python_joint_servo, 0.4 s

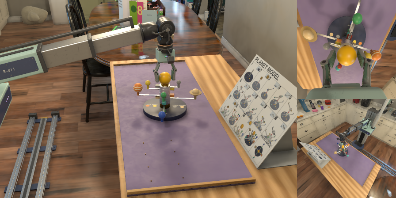R joints -2 100 178 178 0 -100 86, 852 31 169, 0 0 -100, -99 -10 0, 62. Torso joints 612. Camera 594 -1371 819, 12 88 -47, 99 -14 -2
arm.servo_j([-0.040, 1.748, 0.178, 0.178, -0.004, -1.751, 1.506])
arm.gripper.move(0.062)
torso.move(0.612)

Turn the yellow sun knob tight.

arm.servo_j([-0.039, 1.748, 0.178, 0.178, -0.002, -1.752, 0.483])
